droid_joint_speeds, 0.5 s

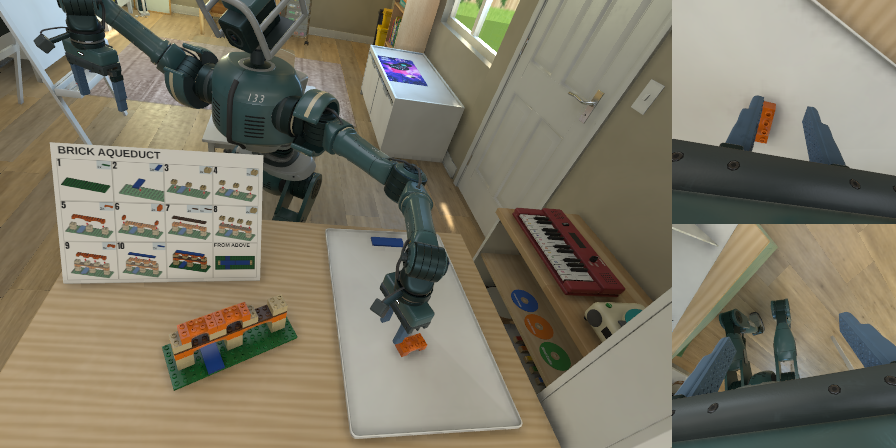R joints 148 47 -116 108 -49 98 -126, 359 -211 1074, 0 0 -100, 0 -100 0, 110. L joints 87 72 -76 56 -97 99 -58, 440 625 880, 0 0 -100, -65 -76 0, 43. Torso joints 267. Base. Camera 923 599 1526, -72 -22 -66, -42 89 17

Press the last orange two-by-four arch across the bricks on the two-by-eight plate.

[0.00, 0.00, 0.00, 0.00, 0.00, 0.00, 0.00, 0.00, -0.11, 0.04, -0.01, -0.32, 0.03, -0.14, -0.38, 0.61, 0.000, 0.000, 0.000, 0.000]
